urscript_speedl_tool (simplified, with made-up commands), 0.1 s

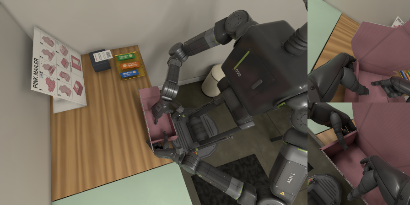R 103 822 301, 34 94 3, -79 31 -53, 74, tips 15 -14 122, 15 106 124, 6 44 74, -10 40 66, -22 39 59. L 58 810 177, -28 42 86, 87 -27 42, 65, tips 14 8 124, 15 -100 126, 6 -44 73, -10 -40 66, -22 -39 60. Base. Camera 1665, 5 90 43, 100 -6 0

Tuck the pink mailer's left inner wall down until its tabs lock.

right: speedl(in_tool([-0.024, 0.032, -0.010, 0.00, 0.00, 0.00]), a=5)
right: rq_move(98)
right: set_thumb([0.000, 0.000, 0.000])
right: set_index([0.000, 0.000, 0.000])
right: set_middle([0.000, 0.000, 0.000])
right: set_ring([0.000, 0.000, 0.000])
right: set_little([0.000, 0.000, 0.000])
left: speedl(in_tool([0.003, 0.012, -0.012, 0.04, -0.05, -0.11]), a=5)
left: rq_move(72)
left: set_thumb([0.002, 0.014, -0.004])
left: set_index([0.000, -0.012, -0.005])
left: set_middle([0.000, 0.000, 0.000])
left: set_ring([0.000, 0.000, 0.000])
left: set_little([0.000, 0.000, 0.000])
set_base([0.000, 0.000, 0.00])
